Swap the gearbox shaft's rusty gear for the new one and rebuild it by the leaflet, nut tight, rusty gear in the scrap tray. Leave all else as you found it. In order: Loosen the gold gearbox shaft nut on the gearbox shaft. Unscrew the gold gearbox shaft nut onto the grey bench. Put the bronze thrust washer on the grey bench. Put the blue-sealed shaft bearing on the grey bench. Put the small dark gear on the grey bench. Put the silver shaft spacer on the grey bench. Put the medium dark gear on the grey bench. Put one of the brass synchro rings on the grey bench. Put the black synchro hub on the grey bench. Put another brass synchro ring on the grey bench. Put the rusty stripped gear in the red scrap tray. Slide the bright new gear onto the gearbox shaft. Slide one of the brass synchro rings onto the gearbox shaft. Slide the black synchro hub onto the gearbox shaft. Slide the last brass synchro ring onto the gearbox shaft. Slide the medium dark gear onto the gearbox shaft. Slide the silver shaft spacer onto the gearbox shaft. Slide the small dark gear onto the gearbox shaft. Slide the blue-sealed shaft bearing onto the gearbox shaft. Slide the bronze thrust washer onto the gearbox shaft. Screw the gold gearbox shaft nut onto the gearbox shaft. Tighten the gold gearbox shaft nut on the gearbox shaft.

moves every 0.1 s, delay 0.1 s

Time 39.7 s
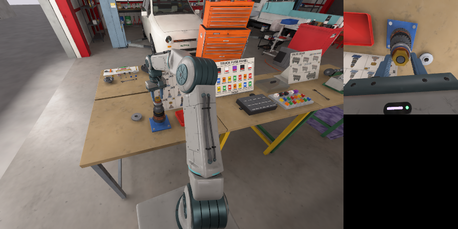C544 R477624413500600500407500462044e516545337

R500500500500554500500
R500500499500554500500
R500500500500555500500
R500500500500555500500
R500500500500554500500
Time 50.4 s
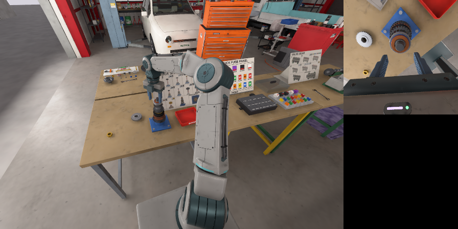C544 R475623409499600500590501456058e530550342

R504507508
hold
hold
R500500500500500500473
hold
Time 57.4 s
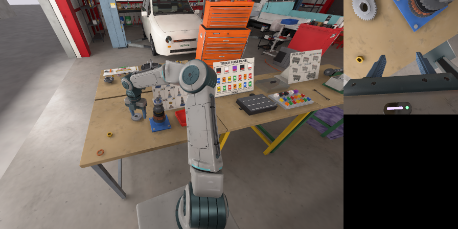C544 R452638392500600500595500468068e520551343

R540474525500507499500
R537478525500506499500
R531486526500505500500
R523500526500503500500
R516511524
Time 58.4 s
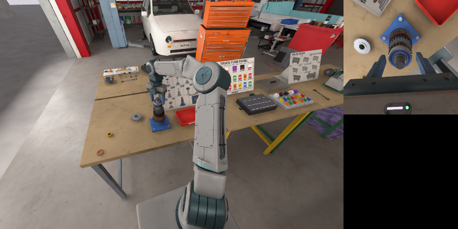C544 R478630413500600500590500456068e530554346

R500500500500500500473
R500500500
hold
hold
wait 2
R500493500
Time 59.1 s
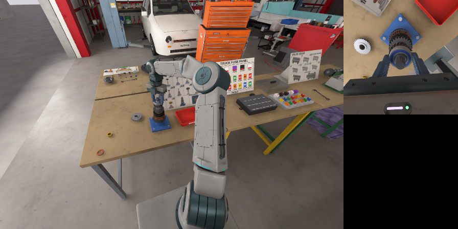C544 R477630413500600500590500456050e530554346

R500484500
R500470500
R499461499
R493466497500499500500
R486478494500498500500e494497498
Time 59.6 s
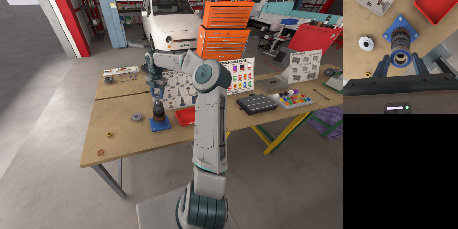C544 R477617413499600500590500456050e529551343

R476499489500496500500
R468517485500495500500
R461527483500495500500
R458530482500494500500
R458530482500494500500
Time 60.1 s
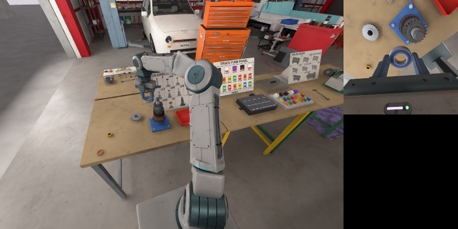C544 R461623406500600500593500463050e523551344

R458529481500494500500
R457527481500494500500
R457527481501494500500
R457526481501494501500e474516508
R457526480500494501500
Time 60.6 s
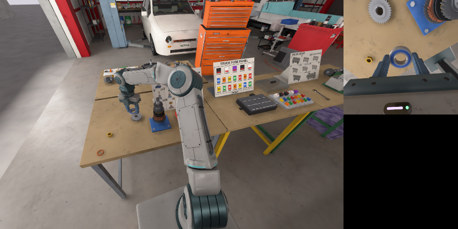C544 R438638397500600500597500474050e510558348

R456525480500495500500
R455524480500494500500
R455524480500494500500
R457525481500494500500
R456524480500494501500
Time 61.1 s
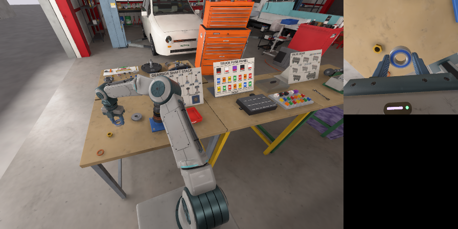C544 R414652386501600500599499485050e492568351

R455524480500494501500
R456524481500495500500
R456525481500495500500
R459527481501494501500e465532491
R464530483501495501500
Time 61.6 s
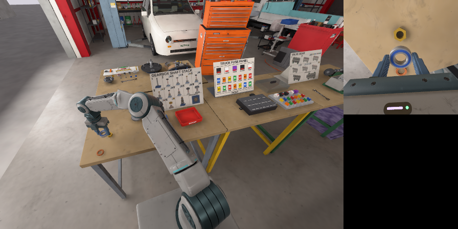C544 R390665376500600499600500495050e472582347

R477530490
R489526495500499500500
R497519499
R500512500
R500506500
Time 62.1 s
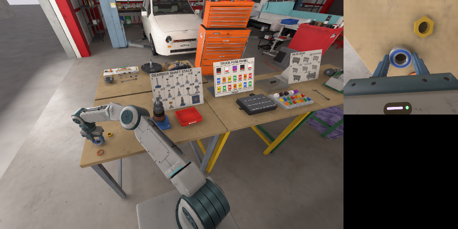C544 R381679372500600500600500499050e461596344

hold
hold
R501503500500500500518
hold
hold
hold
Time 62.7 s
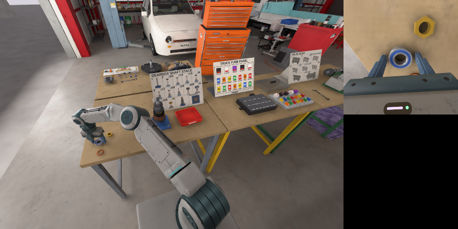C544 R382680372500600500600500499068e461596344

R500495500
R500489500
R504478502
R512466504500502500500
R520458507500504500500
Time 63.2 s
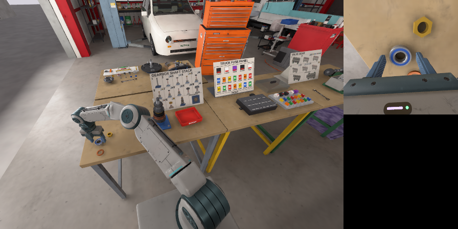C544 R382676373500600500600500499068e462593344

R528457510500506500500
R534460512500506500500
R540465514500506500500e538468509
R544471516499507500500
R547477517499507500500
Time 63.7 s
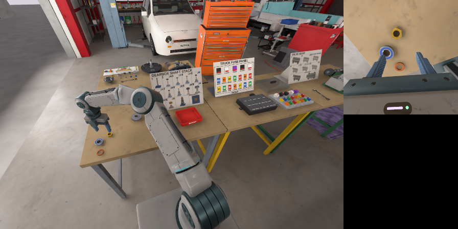C544 R398654378500600501599500489068e478575348

R548481517499506500500
R549483517500506499500
R549484518500506499500
R549484518500506500500
R549484518500507500505
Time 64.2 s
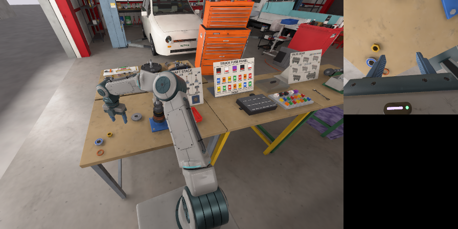C544 R423644387500600500597500477068e499561349

R550484518500507499500e535486496
R549484518499506499500
R550485518499506500500
R550484518500506500500
R549484517500506500500
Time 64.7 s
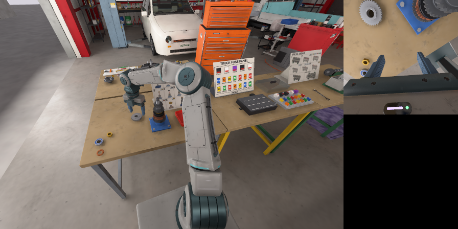C544 R450636396500600500594500466073e518553345

R546487519500506500500
R542492521500505500500
R533501522500504499500
R523511523
R513515521
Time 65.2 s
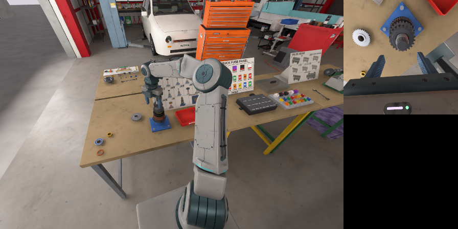C544 R473631407499600500590501457073e530551343

R508512515
R504507508
hold
hold
R500500500500500500473
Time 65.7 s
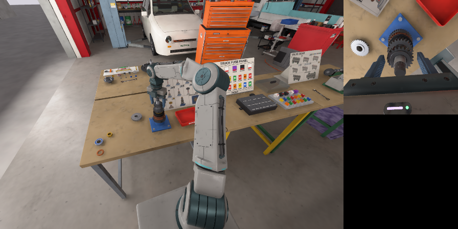C544 R477636413500600500590500456073e531555347

hold
hold
hold
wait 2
R500492500
R500483500
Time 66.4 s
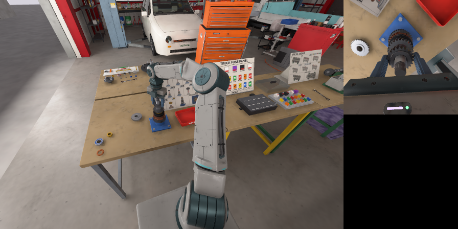C544 R477636413500600500590500456057e531555347

R500468500
R500457499
R498454499e498491492
R494461496500499500500
R486482491500498500500
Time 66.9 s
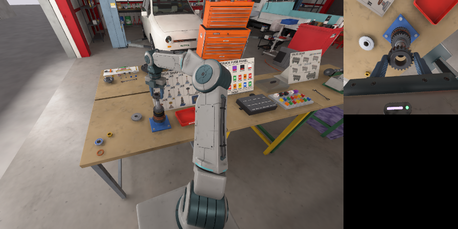C544 R477617413500600500590500456057e530551343

R476503485500496500500
R468519480500495500500
R463527478500494500500
R461531476500494500500
R461531476500494500500
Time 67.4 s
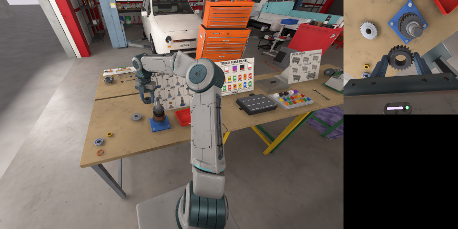C544 R461623404500600500593500464057e524550343

R461530476500494500500
R461530476500494501500
R461531476500494501500
R462530476500494500500e477515509
R462530475500494500500
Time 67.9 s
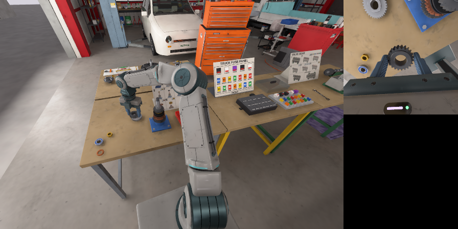C544 R440640391500600500597500475057e513555346

R461530476500494500500
R461530476500494500500
R461530476500494501500
R462530476500494501500
R462530477500494500500
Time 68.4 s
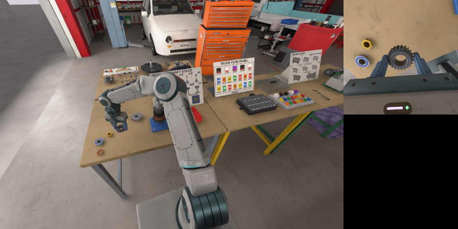C544 R420657379500600500599500486057e497564350

R464532477500494500500
R468534480500495500500
R480532487500497501500
R491528494500498501500
R498520499
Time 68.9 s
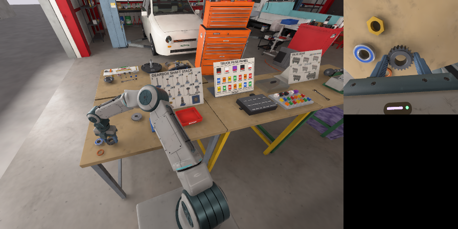C544 R404675369500600500600500494057e481576350

R500512500
R500505500
hold
hold
R501503500500500500516
hold
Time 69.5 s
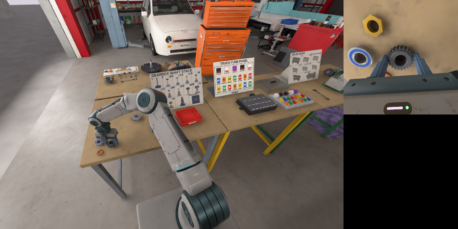C544 R403679369500600500600500495057e479580351

hold
hold
R500495500
R500490500e504497501
R501479501
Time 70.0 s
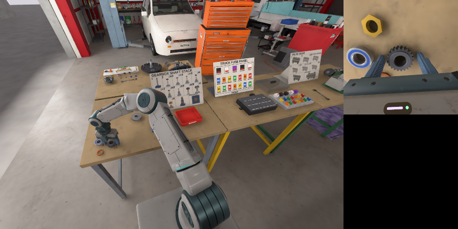C544 R404679369500600500600500495073e479580351

R503466502500501500500
R510461505500502500500
R523465511500504500500
R535473518500505500500
R542482522500506500500
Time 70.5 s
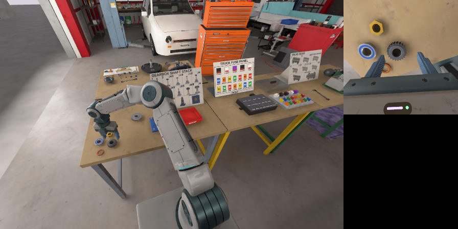C544 R409664372500600500600500492073e487570350

R544487523500507500500
R545487523500507499500
R545484523500507499500e535487500
R543481522500507500500
R543479522499507500479
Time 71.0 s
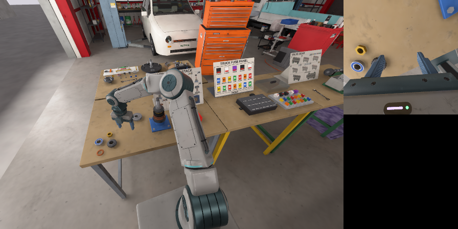C544 R432655383500600501598500480073e505561350

R542477522499507500500
R541477522500508500500
R542477521500507499500
R542477521500507499500
R542477522500507500500
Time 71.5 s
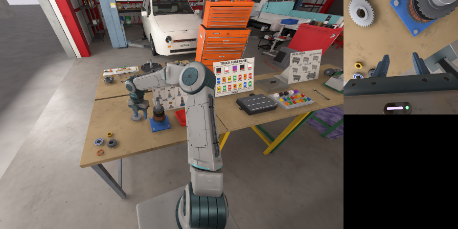C544 R454643395500600500594500467052e521553346

R539482523500507500500
R535489524500506500500
R527500524
R519510524500502499500
R511514519
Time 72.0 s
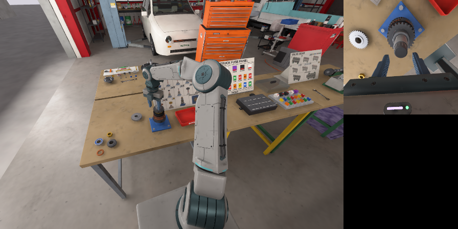C544 R474636407499600500590501457052e530552344

R506511513500500500500
R503506507
R502502503
R500501501
R500500500500500500473
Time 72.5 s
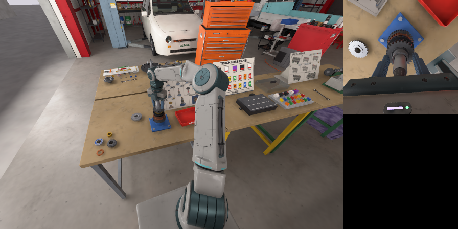C544 R477640413500600500590500456052e531557348

hold
hold
hold
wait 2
R500493500
R500483500
